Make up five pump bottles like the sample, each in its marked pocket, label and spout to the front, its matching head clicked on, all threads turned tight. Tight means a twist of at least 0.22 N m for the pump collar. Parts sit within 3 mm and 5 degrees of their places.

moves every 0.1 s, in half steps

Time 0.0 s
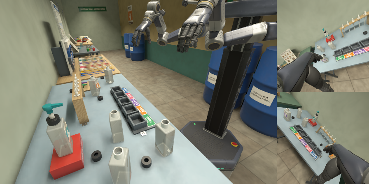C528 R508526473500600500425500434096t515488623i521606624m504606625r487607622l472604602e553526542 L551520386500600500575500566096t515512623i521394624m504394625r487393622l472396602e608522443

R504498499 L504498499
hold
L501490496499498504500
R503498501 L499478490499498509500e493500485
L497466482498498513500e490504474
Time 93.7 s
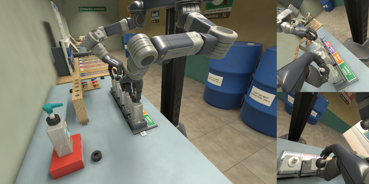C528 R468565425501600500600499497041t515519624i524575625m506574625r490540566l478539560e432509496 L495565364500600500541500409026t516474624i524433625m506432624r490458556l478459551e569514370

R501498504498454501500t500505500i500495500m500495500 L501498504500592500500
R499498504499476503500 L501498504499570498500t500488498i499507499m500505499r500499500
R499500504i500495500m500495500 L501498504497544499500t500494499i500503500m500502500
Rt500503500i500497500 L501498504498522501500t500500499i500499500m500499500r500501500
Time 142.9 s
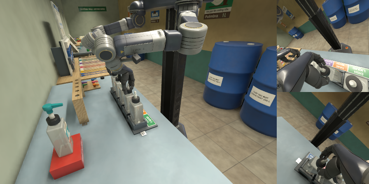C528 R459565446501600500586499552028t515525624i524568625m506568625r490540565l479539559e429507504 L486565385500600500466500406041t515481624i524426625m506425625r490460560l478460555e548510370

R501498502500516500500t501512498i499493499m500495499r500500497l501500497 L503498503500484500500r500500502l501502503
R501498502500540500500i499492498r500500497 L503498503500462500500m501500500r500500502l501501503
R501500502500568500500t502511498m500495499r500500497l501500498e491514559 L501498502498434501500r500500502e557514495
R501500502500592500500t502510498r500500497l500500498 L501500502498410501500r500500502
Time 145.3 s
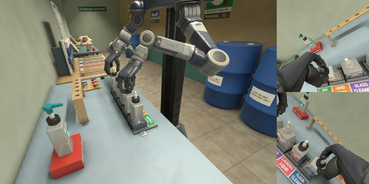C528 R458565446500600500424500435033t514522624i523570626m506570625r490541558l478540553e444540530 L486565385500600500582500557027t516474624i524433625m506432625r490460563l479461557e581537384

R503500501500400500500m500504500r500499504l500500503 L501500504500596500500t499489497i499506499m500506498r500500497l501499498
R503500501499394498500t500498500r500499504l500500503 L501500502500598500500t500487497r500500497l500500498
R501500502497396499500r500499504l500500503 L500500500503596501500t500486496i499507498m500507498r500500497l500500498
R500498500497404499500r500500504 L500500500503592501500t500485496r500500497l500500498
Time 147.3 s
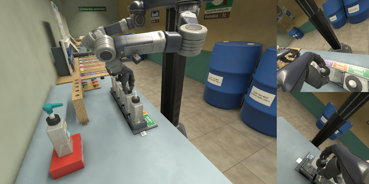C528 R458565446500600500586500552030t515524624i524569626m506569625r490540566l479539560e430510504 L486566385500600500466500406036t516479624i523428625m506427625r490459556l478458551e548512371

Rt501511497i499494498m500496498 Lt499501500i500498500m500499500r500501502l500501503
Rr500500497 Lr500501506
R501500502500502500500t501511498i499492499m500495499r500500497l501500497 L501500504500498500500t499501500m501499500r500501505l501502506
R501500502500520500500i499492499r500500497e496500514 L501500504500480500500i500499500
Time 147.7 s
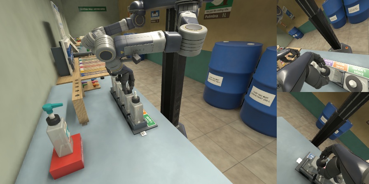C528 R458565446500600500586500551027t515526624i524568625m506568624r490540563l479539557e430510504 L486565385500600500466500406038t515480624i523427625m506426625r490460560l478459554e548512371

R501498502500544500500r500500497 L503498501500456500500r500500502l500500503
R501500502500572500500r500500497l500500498 L503498501498430501500r500500502l500500502e561520496
R503500503500594500500t502510498i499494499m500496499l500500498 L501498502498408501500r500500502
R501500504498604501500t502508498i499495498m500497499r500501498l500501498e502526602 L501498504500398500500r500500502e595534508
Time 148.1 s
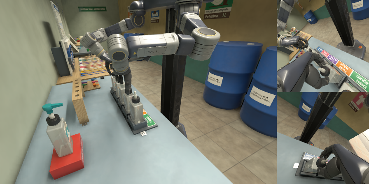C528 R458565446500600501599500513027t514526624i524567626m506568625r491540559l479539553e429513517 L486566385500600499506499400040t515480624i523426625m507426625r490460563l478460558e561516370

R501500502498608501500t502507499i499496499m500498500 L501498502500394500500r500500502l501500501
R501500502500608500500t502505499m500499500l500501499e514518600 L503500501500394500500r500500502e593528522
R501500502500606500500t502506499m500498499r499502499l500501500 L501500502501396502500
R501500502500602500500e517502576 L501498502501398502500
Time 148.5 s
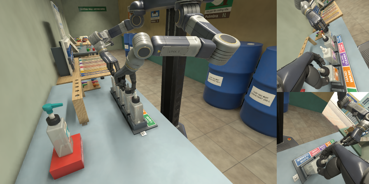C528 R458565446500600501572501431028t514525624i524568626m506568625r490541557l479541552e431517539 L486566385501600500581499442040t515480624i523426625m507426625r490460566l479461559e581523375

R501502502498598501500t502505499e527522559 L501498504500402500500e547532531
R501502502498594501500t502506499e531542539 L501498502500406500500e525544534
R501500502500592500500t502507499i499495499 L501500502500408500500
R500502500502594499500 L500500500498408501500
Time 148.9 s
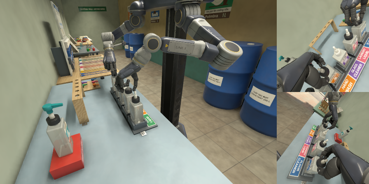C528 R459566447500600500518500402028t515525624i524568626m506568625r490542557l479541552e437524548 L486565385500600500600500501040t515480624i523426625m507426625r490460566l479461559e588530381

R498502501500598500500t502508498r500501499l500501499 L500500500498404501500
R498500501501602502500 L500500500500412500500
R498500501501606502500t501507499 L501500502499428498500
R500500500501596502500t501507499m500497500 L503500501499452498500t500496500i500503500m500505500
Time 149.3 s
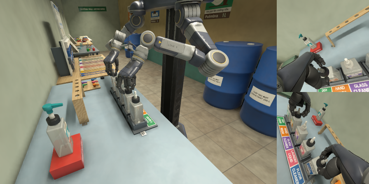C528 R458565446501600500439500421028t515525624i524568626m506568625r490543556l478542551e443538536 L485565385499600501575500566040t515480624i523426625m507426625r490460566l479461559e579540386

R503500501501576502500t502509498i499494498 L503500501499474498500
R503500503503550501500t501505499i500497499m500498499 Li500503500m500505500
R501502504503526501500t501500500i500501500m500500499 L503500501499502498500t500497500i500503500m500503500
R501500502503498501500t500498500i500502500m500502499 L503500501499518498500t500502500
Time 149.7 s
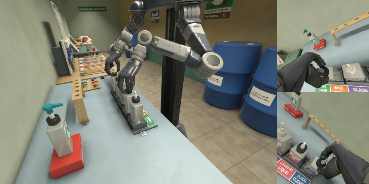C528 R458565446500600499413500450028t514525624i524568625m506568625r490543556l478542551e447544524 L485565385500600501567500574032t515477624i523429625m507431625r490460566l479461559e576541386

R501500502500470500500t500497500i500503500m500503500e485482532 L501500502499536498500t500501501i500500501m500501500e531482491
R501500502500440500500t500496500i500504500m500504500 L501502502500560500500t500495499i500501500m500503499r500500499
R501500502500412500500t500496500i500506500m500504500r500499502l500499501 L501500504500584500500t501490498i500503499m500505498r500500497l500500497
R501500502500398500500t501497500i500504500m500503501r500498504l501498505e472438592 L503500503500596500500m500505499
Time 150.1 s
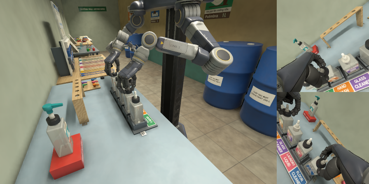C528 R458566446500600500439500420037t514521624i524573625m506573625r490542557l478542551e443538536 L486566385501600500592499539028t516475624i523432625m506432625r490460565l479461559e584535384

R501498504500396500500r500499503l500499503 L503498501501596502500t499492499i500503500m500506499r500500497
R501498504499400498500r500497504l501498503 L500498500503594501500t498489498i500503500m500507498r500500497l501500498
R501498502497406499500r500499505l501498503 L500498500503592501500t498488497i499504499m499508497l501499498
R499498498497410499500 L500498500501592502500t499485497i499505499m499509497r500500497l501499498
